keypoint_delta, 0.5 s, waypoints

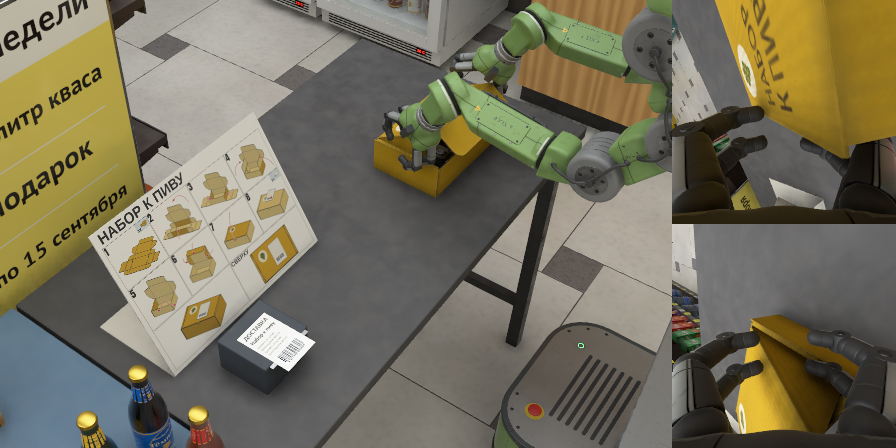R 302 1198 1663, -43 85 29, 83 50 -25, 46, tips 18 -31 130, 18 31 131, -18 30 130, -18 -32 131. L 143 1198 1460, -30 84 45, 45 54 -71, 40, tips 18 29 130, 18 -28 131, -18 -26 131, -18 26 130. Base. Camera 1298, 0 70 71, 100 0 0

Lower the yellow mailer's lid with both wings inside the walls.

R502507500502501500495498503t500500500i500500500m500501502r500510497 L497490490504505492492498501t501503500i500496500m500495500r500504500 B500500500
